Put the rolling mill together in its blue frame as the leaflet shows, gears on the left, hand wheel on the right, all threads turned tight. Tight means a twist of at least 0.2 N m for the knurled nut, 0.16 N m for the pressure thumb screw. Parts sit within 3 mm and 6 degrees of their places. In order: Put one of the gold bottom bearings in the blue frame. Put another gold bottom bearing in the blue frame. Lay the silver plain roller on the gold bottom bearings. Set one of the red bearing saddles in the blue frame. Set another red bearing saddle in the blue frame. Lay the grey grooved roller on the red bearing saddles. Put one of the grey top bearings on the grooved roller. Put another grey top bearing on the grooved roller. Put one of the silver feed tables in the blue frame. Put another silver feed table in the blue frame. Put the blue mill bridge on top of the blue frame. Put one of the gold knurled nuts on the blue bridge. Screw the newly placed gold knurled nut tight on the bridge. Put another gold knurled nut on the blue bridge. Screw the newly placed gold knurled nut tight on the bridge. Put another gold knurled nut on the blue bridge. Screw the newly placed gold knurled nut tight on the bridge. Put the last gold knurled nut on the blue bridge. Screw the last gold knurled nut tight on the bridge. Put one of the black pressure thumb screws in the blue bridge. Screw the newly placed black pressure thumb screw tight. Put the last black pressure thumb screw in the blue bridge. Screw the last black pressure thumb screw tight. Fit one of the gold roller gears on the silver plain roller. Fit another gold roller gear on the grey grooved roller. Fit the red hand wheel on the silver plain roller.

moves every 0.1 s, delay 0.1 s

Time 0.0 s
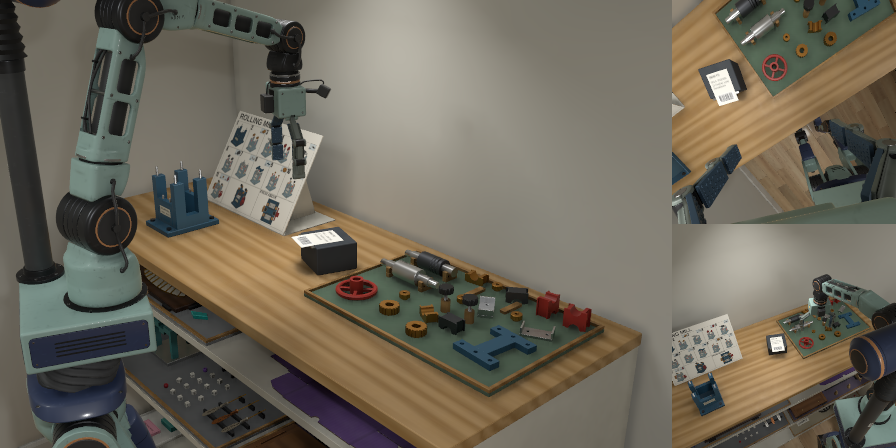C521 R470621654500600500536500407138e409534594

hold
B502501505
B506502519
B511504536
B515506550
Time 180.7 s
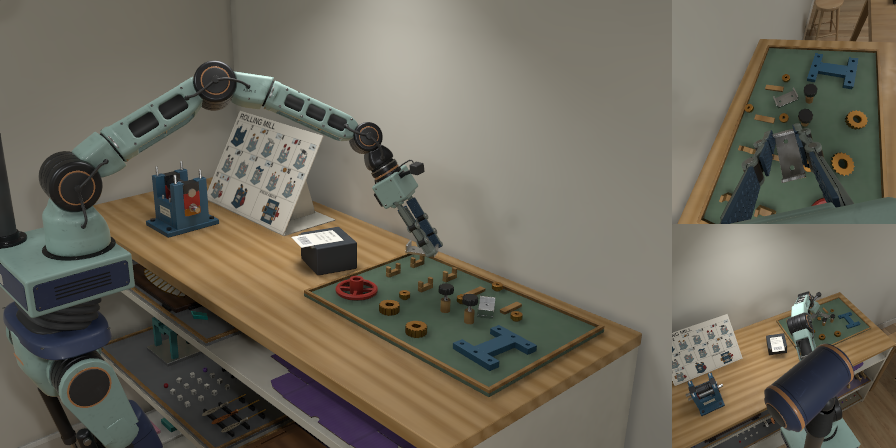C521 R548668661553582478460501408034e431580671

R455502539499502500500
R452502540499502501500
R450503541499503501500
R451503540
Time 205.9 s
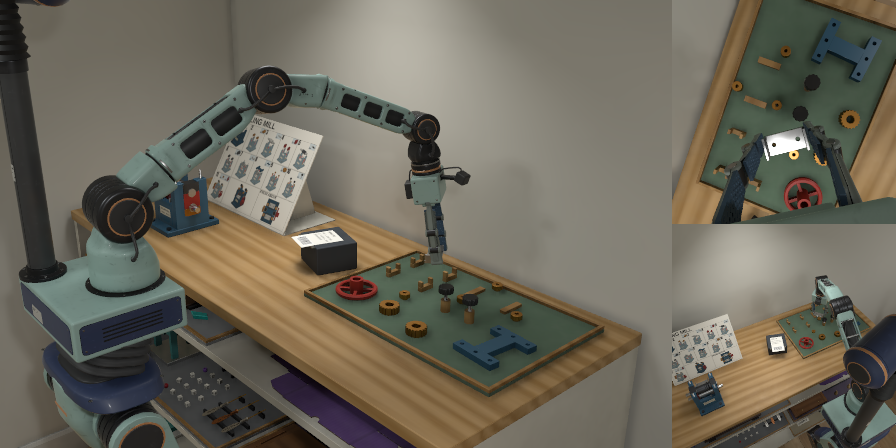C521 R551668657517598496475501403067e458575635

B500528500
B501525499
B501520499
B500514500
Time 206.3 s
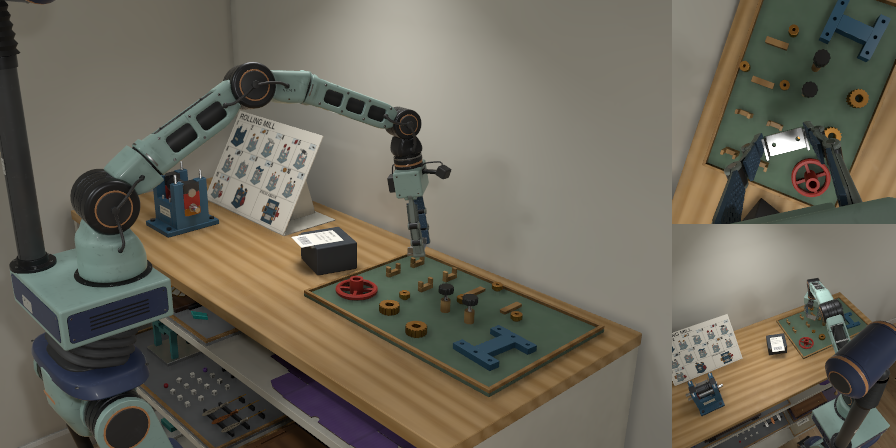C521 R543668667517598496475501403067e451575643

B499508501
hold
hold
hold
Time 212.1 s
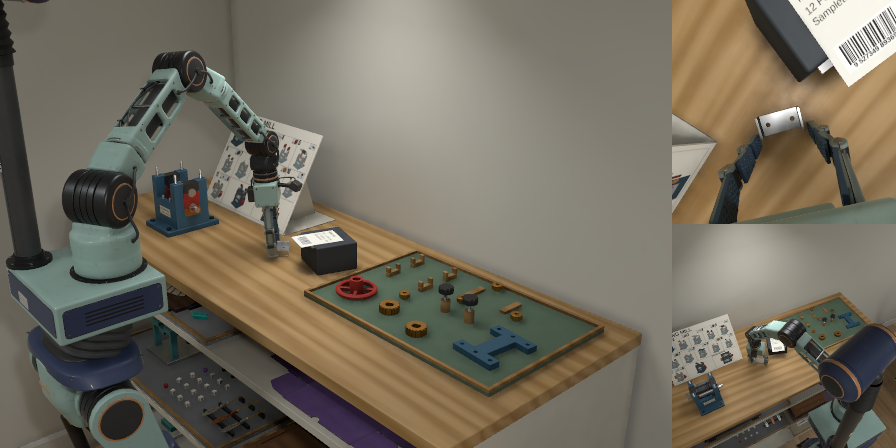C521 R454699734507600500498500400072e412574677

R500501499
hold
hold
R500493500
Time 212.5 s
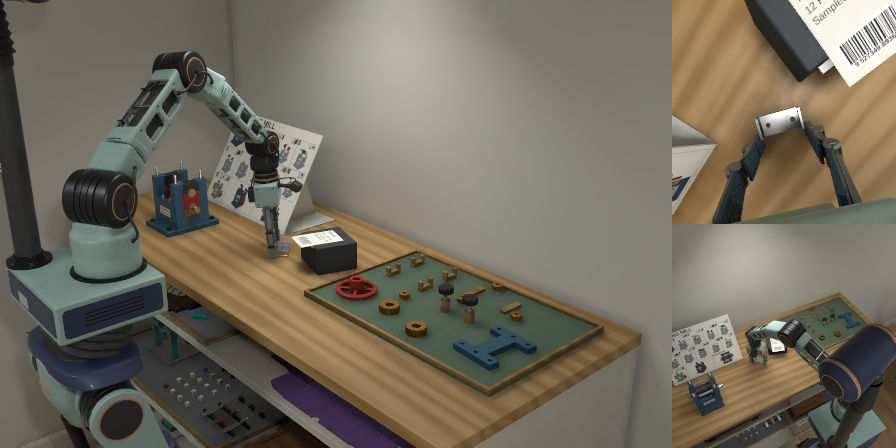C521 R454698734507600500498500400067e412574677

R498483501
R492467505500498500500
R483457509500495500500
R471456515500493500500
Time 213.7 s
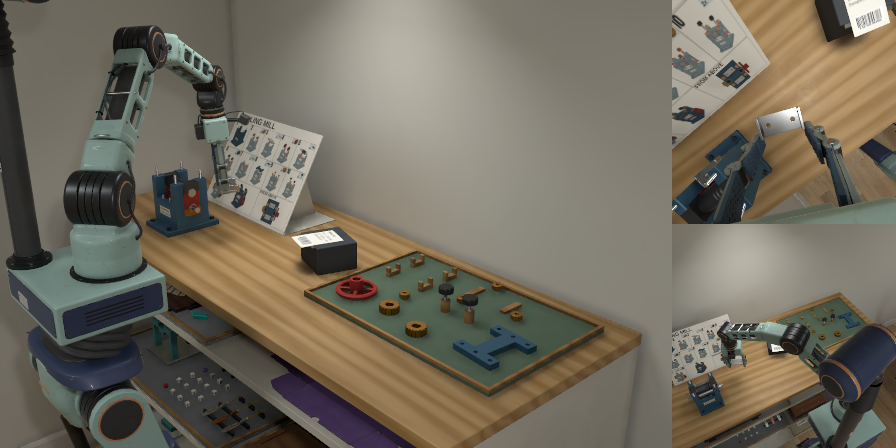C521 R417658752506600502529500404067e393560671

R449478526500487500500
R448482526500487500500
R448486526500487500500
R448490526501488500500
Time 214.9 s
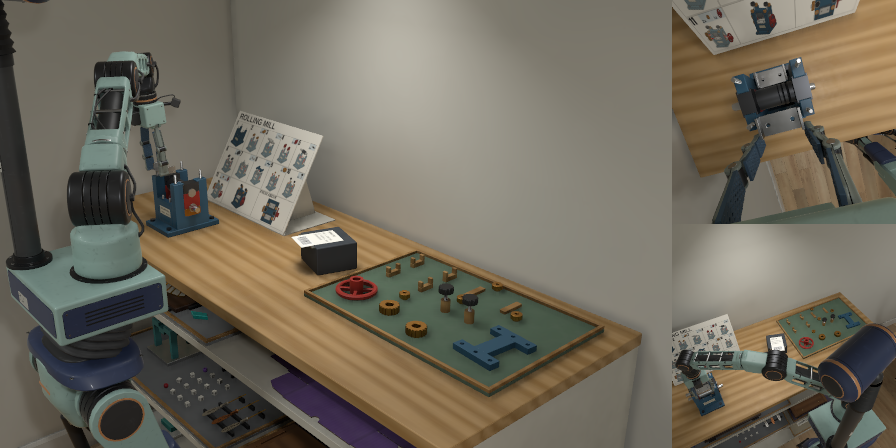C521 R370655775506600504564500423067e375580685

hold
hold
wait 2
R500504499500500501500
R499510499
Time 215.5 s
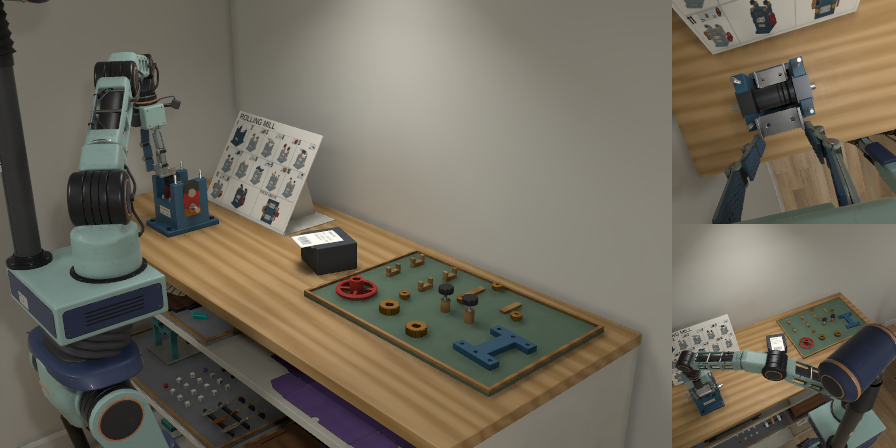C521 R370656775506600504564500423067e375580685

R500517500
R500523500501500500500
R500526500
R500525500
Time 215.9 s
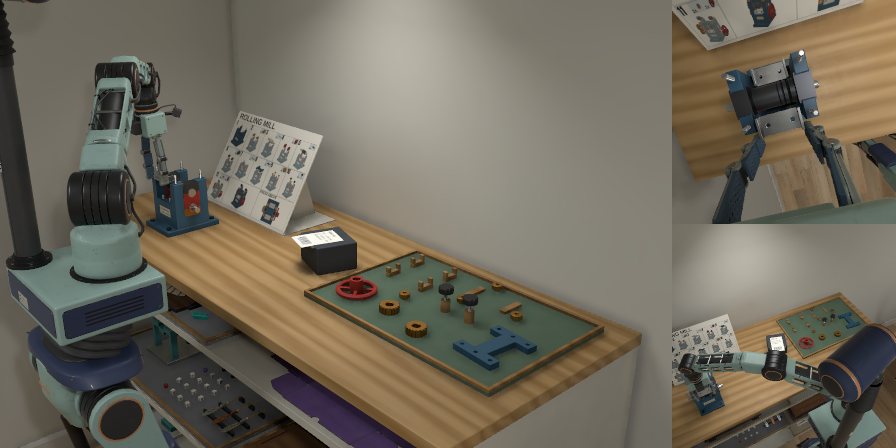C521 R370665775504600505564501423067e375581686

R500520500
R500515500
R500510499
R500508500
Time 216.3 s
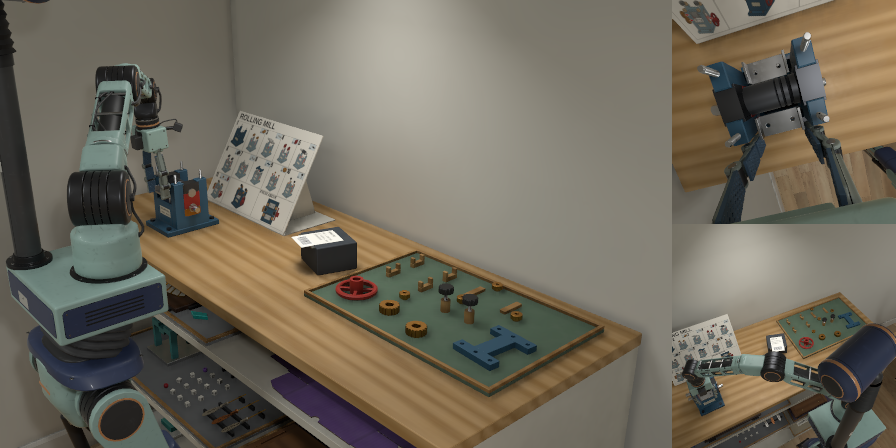C521 R370673775505600505564501423067e375583687

R500506500
R500506500
R500505500
R500505500
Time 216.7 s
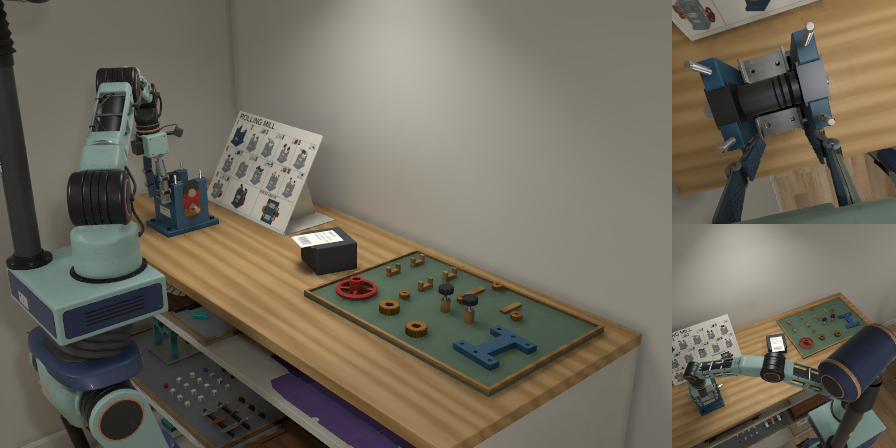C521 R370676775505600505564501423067e375585687

hold
hold
R500501500500500500510
hold
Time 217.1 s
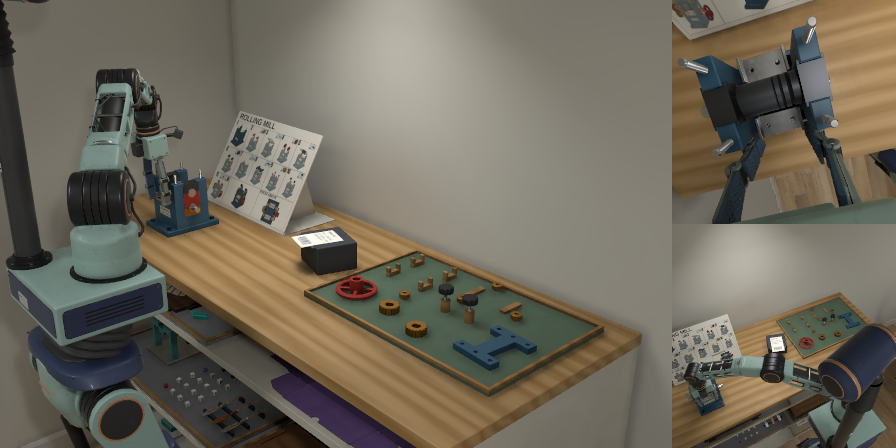C521 R370677775505600505564501423067e375585687

hold
hold
R500498500
R499491500
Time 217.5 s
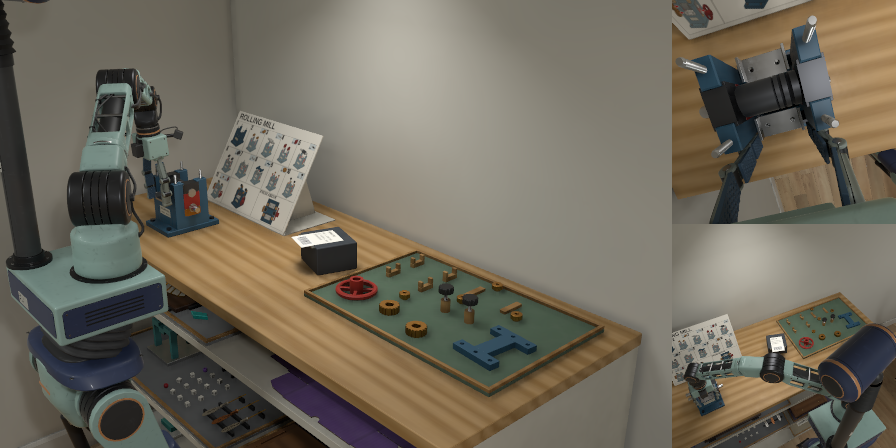C521 R370677775505600505564501423077e375585687

R499481499
R498464499
R498450497
R503443492
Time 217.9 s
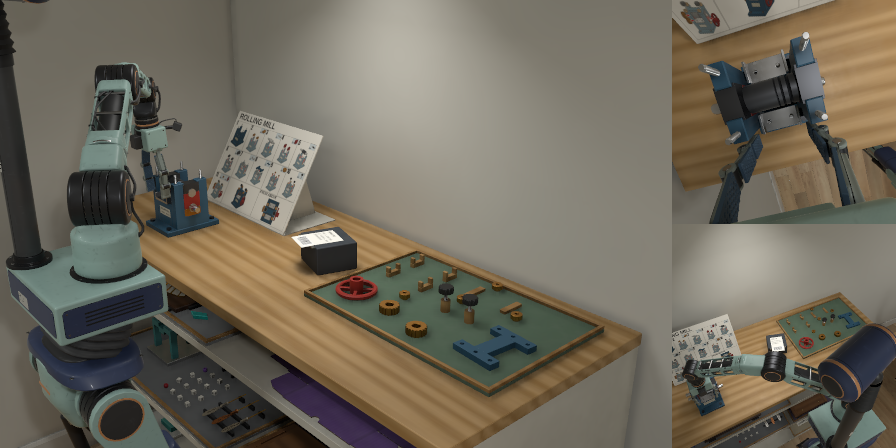C521 R370668775505600505564501423077e375581686

R511445485
R526461474500501499500
R539481464500501498497
R546496459
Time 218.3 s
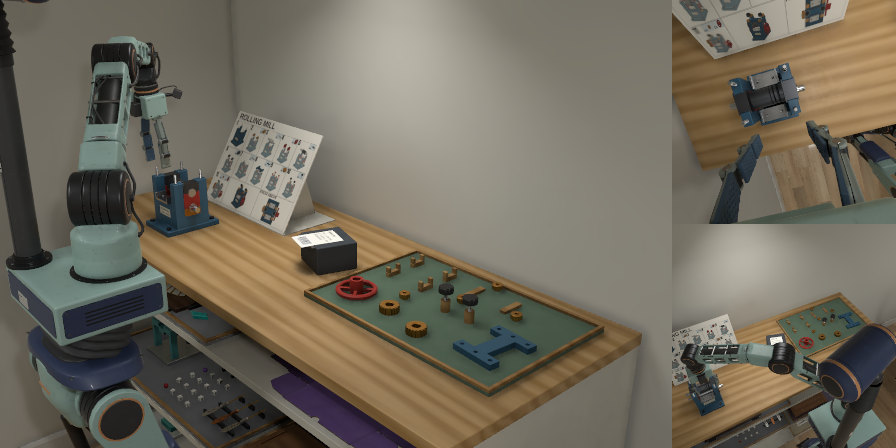C521 R377646766506600506563501422077e379562673

R548504457500500499496
R547508457501501498500
R547508457
R547507458500501498500
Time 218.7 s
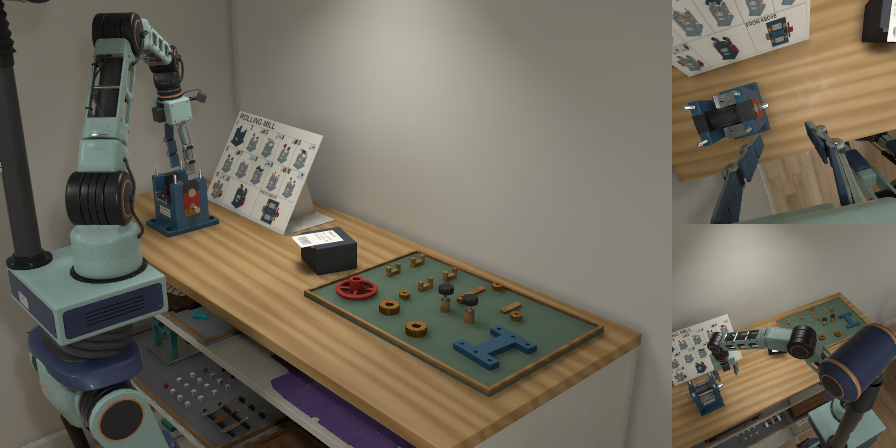C521 R398647747508599508563501422073e387548658

R548508458500501498497
R547508458
R547508458500501498500
R548508458500501498500
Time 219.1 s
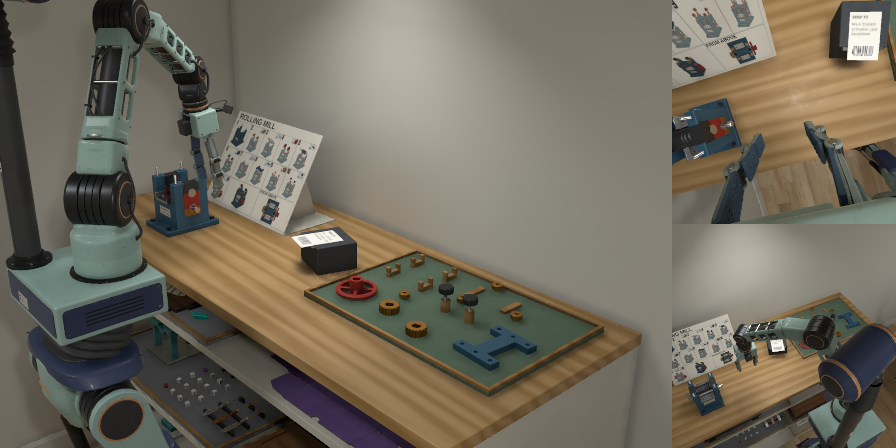C521 R419651729510599509562501421070e392541646

R546507459500501498497
R547508459
R547508458501501498500
R548508457
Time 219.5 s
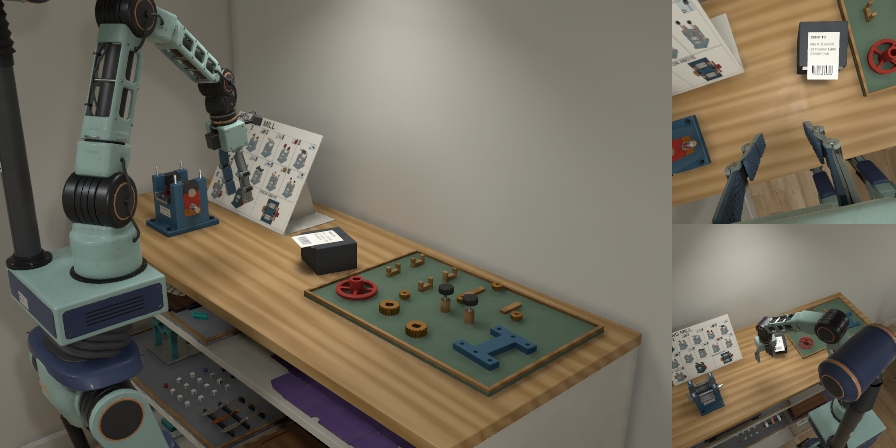C521 R440655711513599510561500421067e397538638

R547507458501500498497
R547508459500501498500
R547508459500501498500
R546508458501501498500
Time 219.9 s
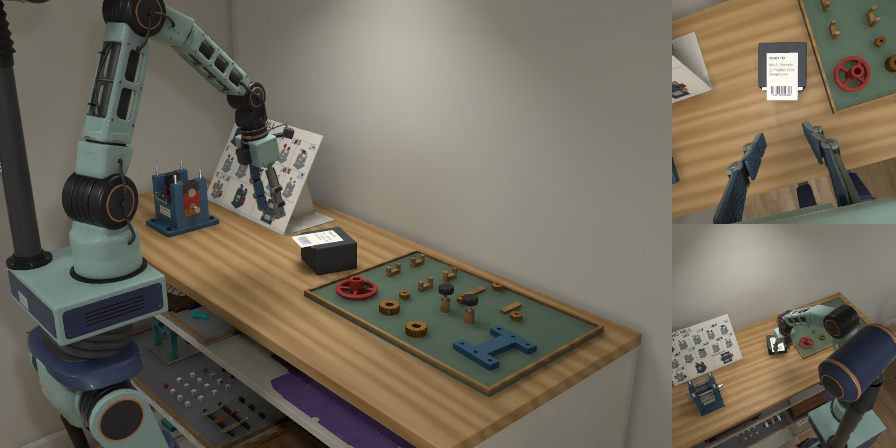C521 R461658692515598512560500420064e404537632

R547508458501501498497
R548509458
R547509459501501498500
R548508458
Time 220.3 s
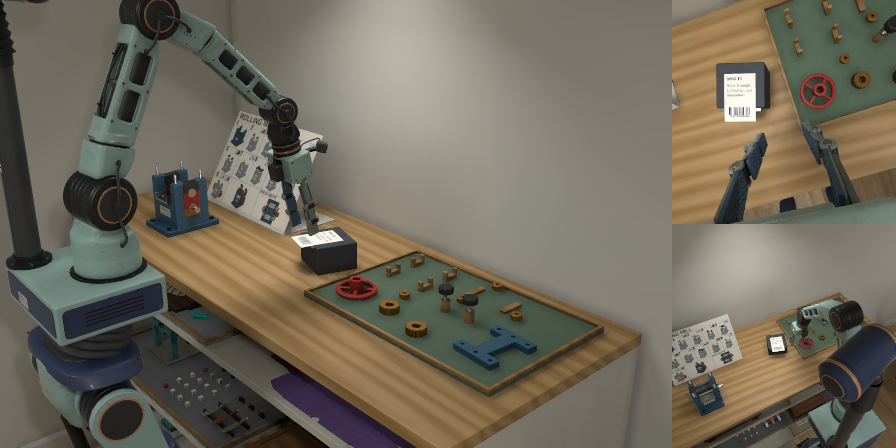C521 R479662676517598513560500420061e411539630

R547507457501501498497
R547508458501501498500
R547509458501501497500
R547508458
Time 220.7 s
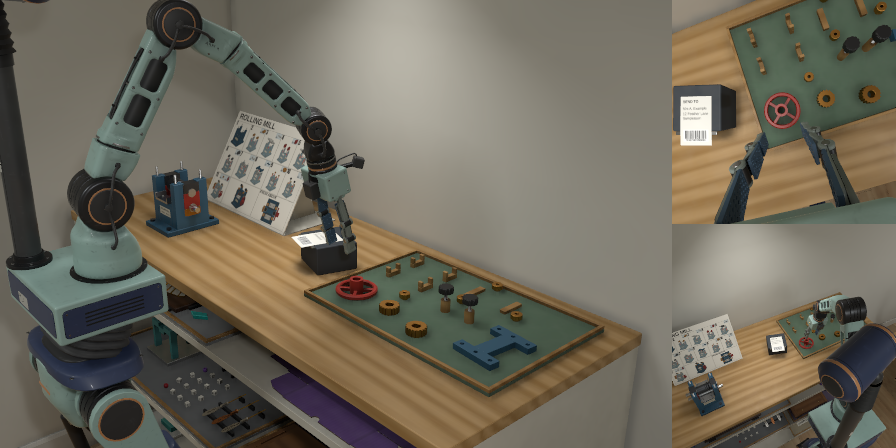C521 R503665655520597515559501419058e426544623

R547508458501501498500e530516488
R548508458501501498500
R547509458501501497496
R547509458
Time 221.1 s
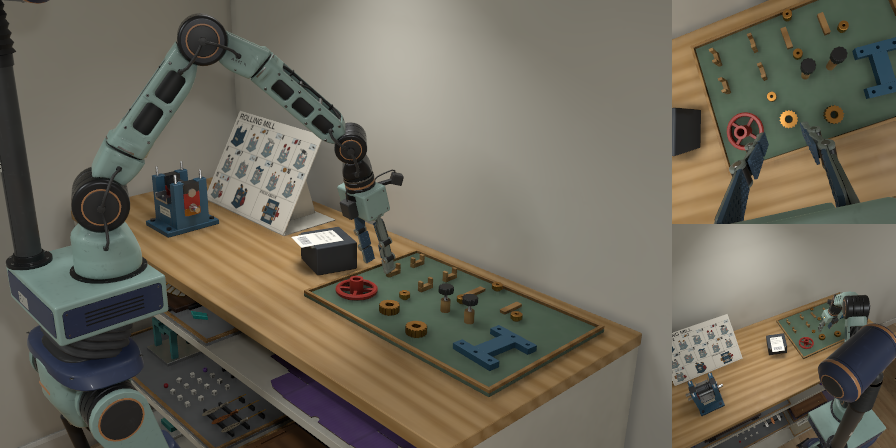C521 R521669639522596516558501418058e436549619

R547508458501501498495
R548508459501501497500
R547509459
R547508458501500497500
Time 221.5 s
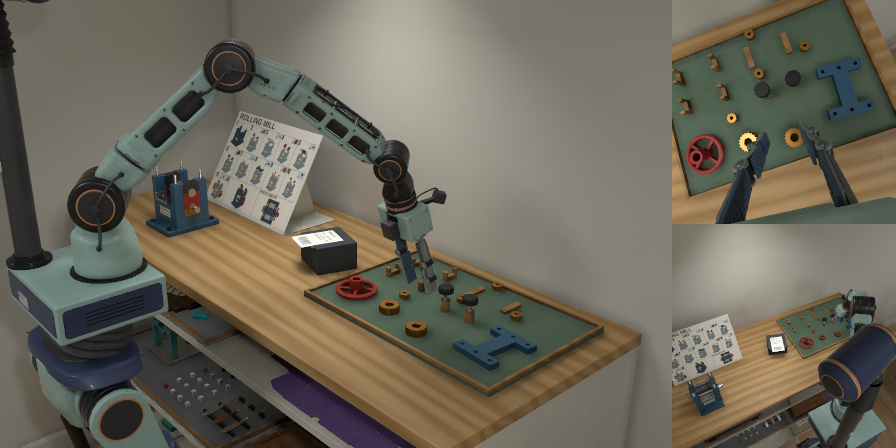C521 R545673618525595517557500418053e454565607

R546508460501501497500
R540507465501501498500
R533506472501501498497
R525504479
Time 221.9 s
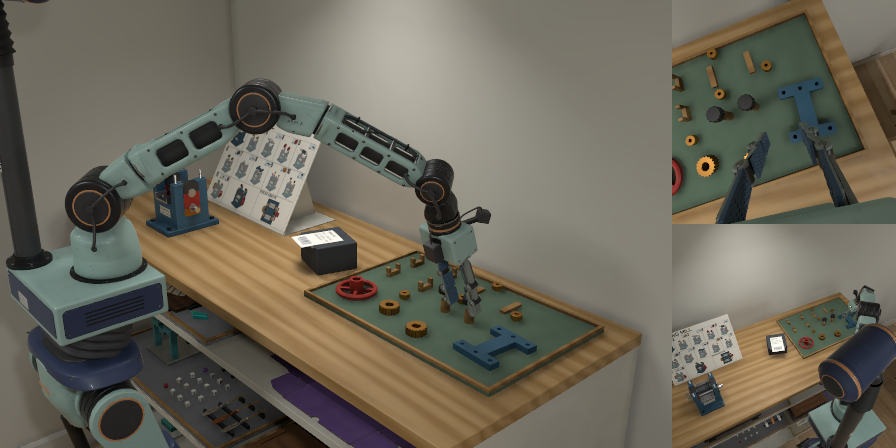C521 R564676602526595519557501418053e464582598

R516503487
R509502492
R506501495
R503500498500500499500
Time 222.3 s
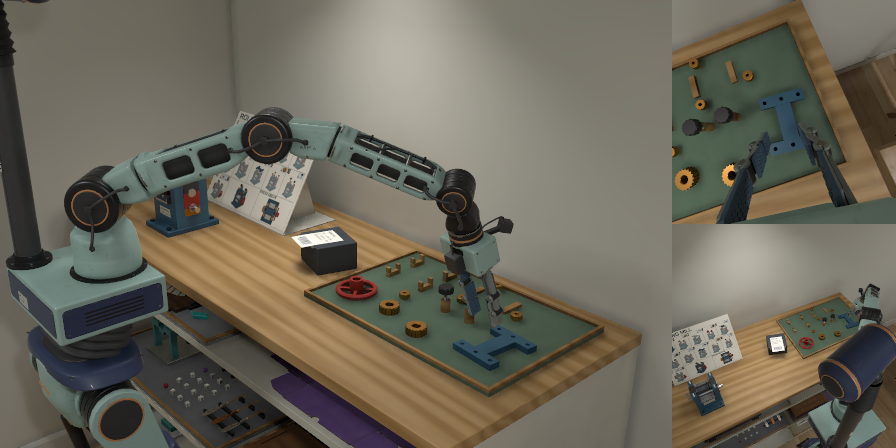C521 R570677596527594519556500417050e467589595

hold
hold
hold
hold
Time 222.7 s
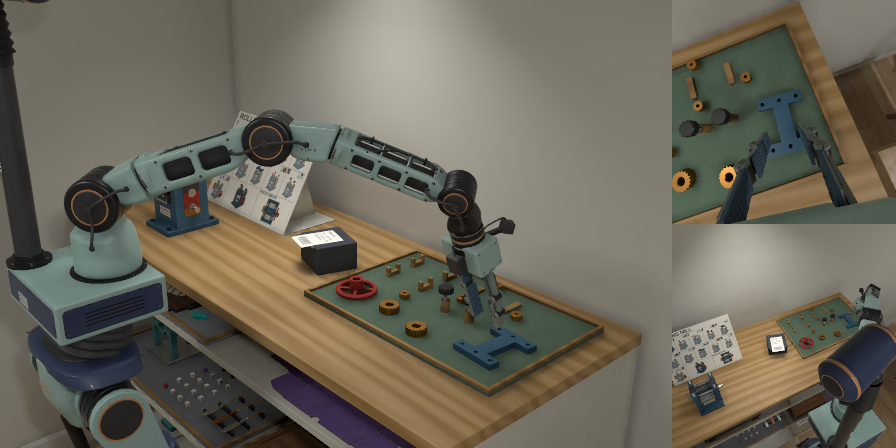C521 R570677596528594519556500417050e467589595

R502506501
R505513503
R507522505501500499500
R509526505
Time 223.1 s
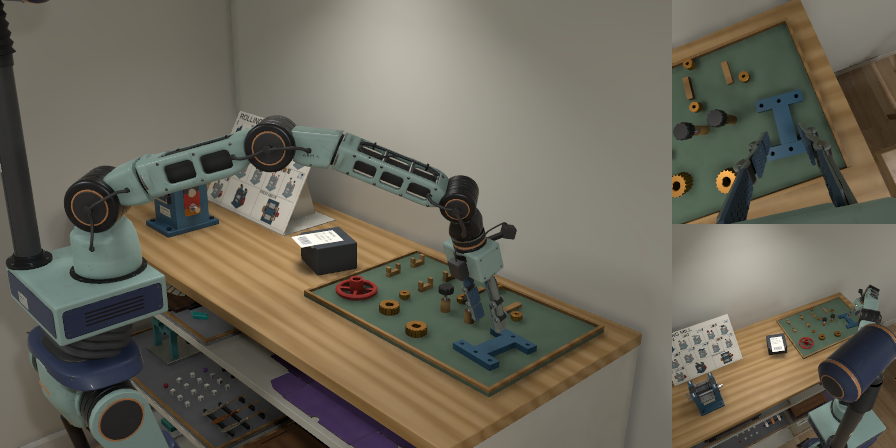C521 R572681597528594519556500417050e468592595

R509527505
R508525506
R506519504
R504511502
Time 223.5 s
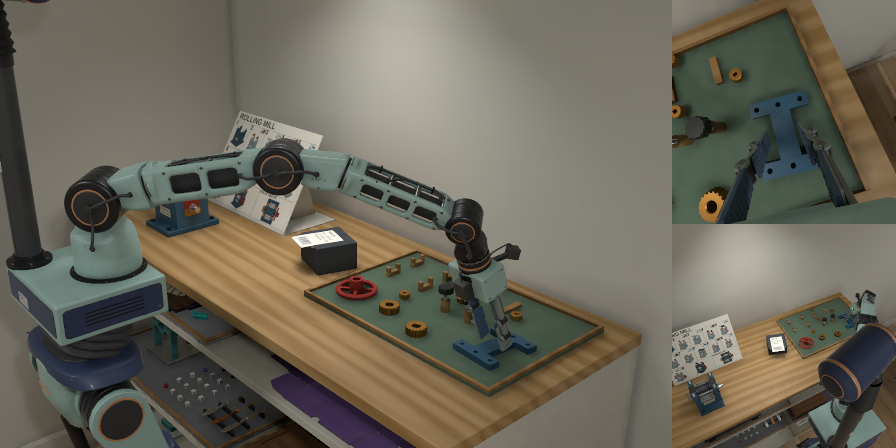C521 R576693599528594520556500417050e471605596

R502505501
hold
hold
R500500500500500500475
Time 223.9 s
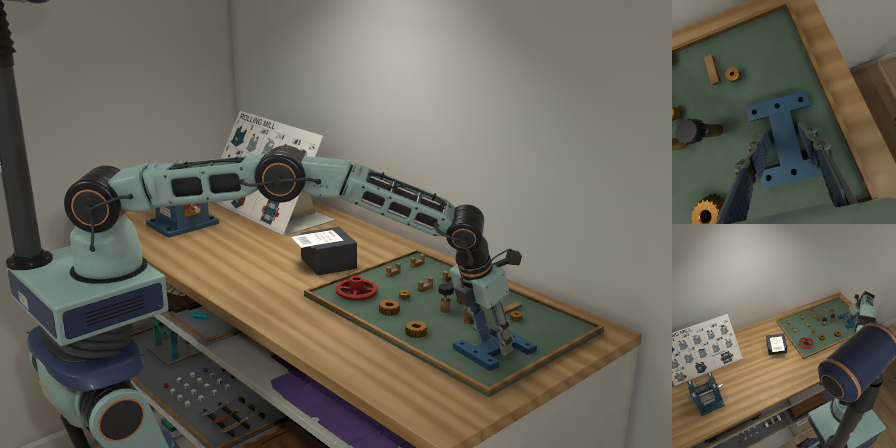C521 R576695599529594520556500417050e472606596

hold
hold
hold
R500500500
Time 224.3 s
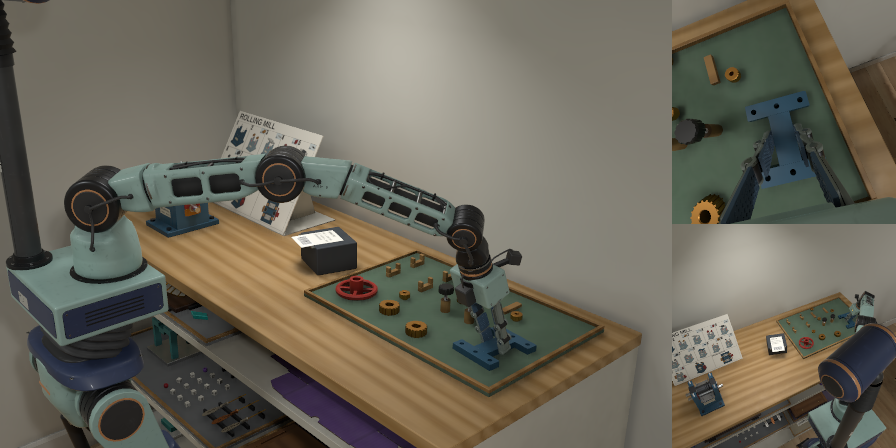C521 R576695599529594520556500417035e472607596

hold
hold
R500491500
R500480500
R499460502
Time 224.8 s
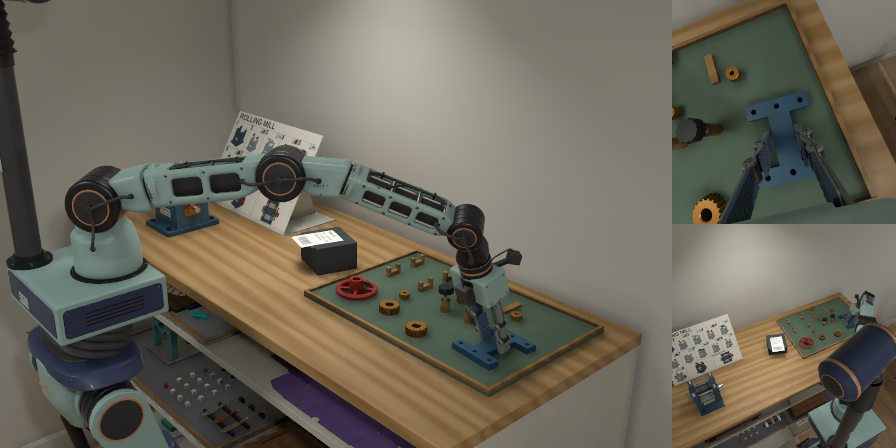C521 R576692599528594520556500417035e471605596

R494444505499499500500
R484443516499496500500
R472453527499493500500
R462469537498491501500
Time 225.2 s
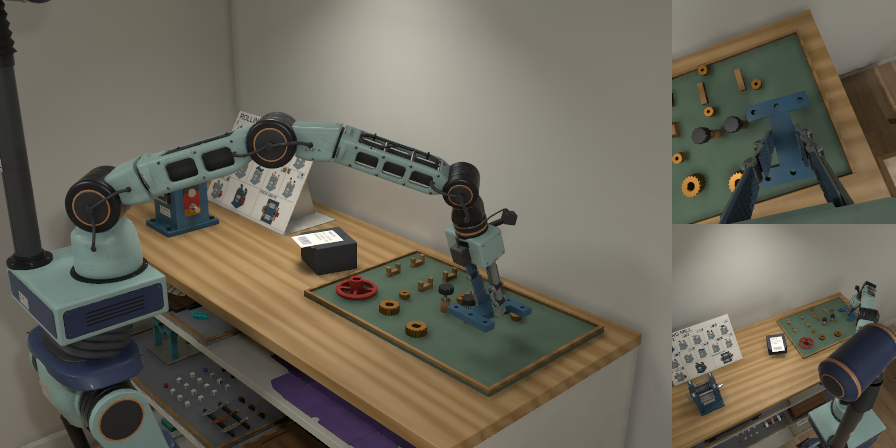C521 R569671606528594520561499420035e465584600

R456480542497489502500
R454489544498489502500
R454491544498489502500e475466521
R454491544498489502500e475470520
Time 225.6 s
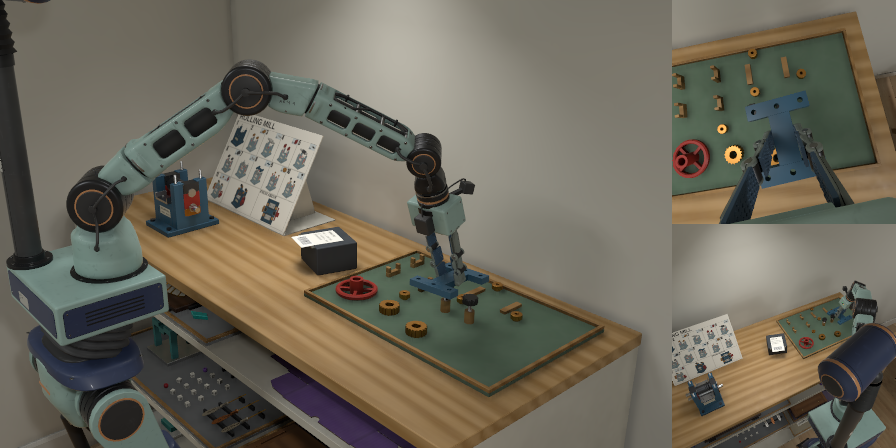C521 R550666625523595520573497431035e453565609

R454491545498488502500e475473518
R454490543499488502500
R454491544499489502500
R455491543499489502500
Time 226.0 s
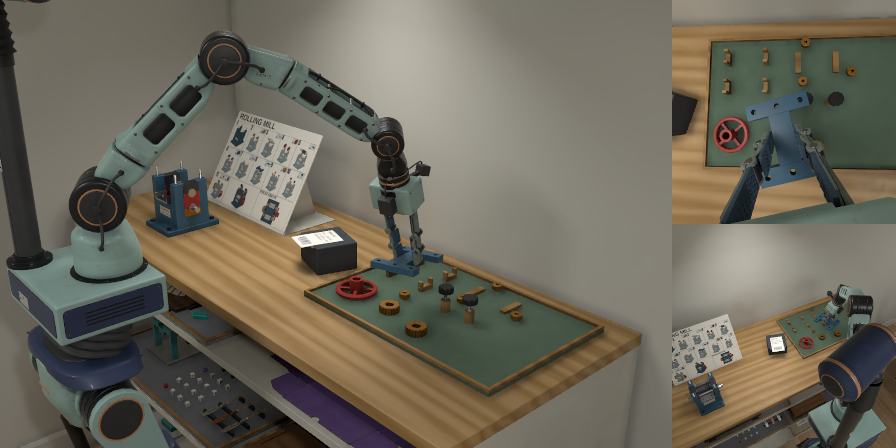C521 R530663644517596521583497445035e442554616

R454491544499489502500
R455491543499489501500
R454491545499488501500
R454491545499488502500
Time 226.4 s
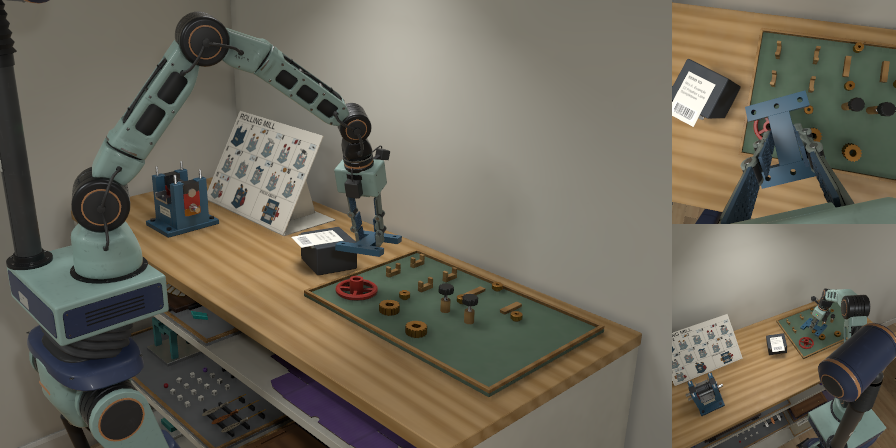C521 R509661664512597522592497460035e432547621

R455492544500489502500
R455492543500489501500
R455491543500489501500
R455491543500489501500
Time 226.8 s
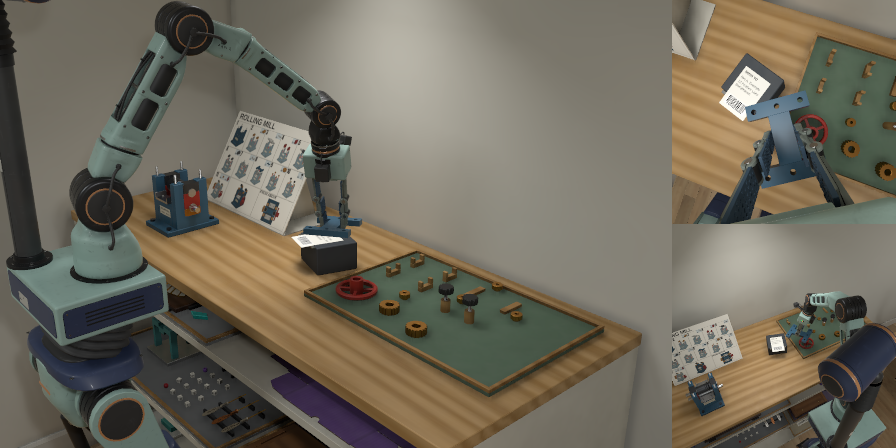C521 R489658684507597522597499477035e424543626

R455492543500489501500
R454491544501489501500
R454491544501489502500
R455492543501489501500
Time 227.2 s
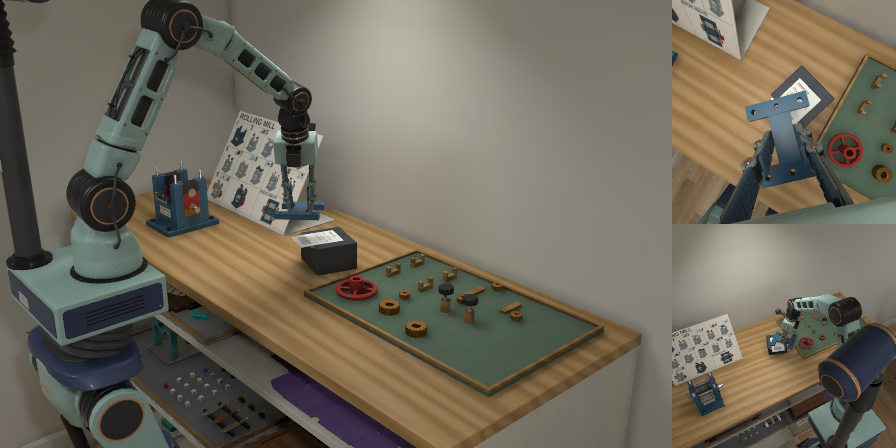C521 R469656703501597523600500493035e418542632

R455492544501488501500
R455491543501488501500
R455491543501489501500
R455492544502489501500
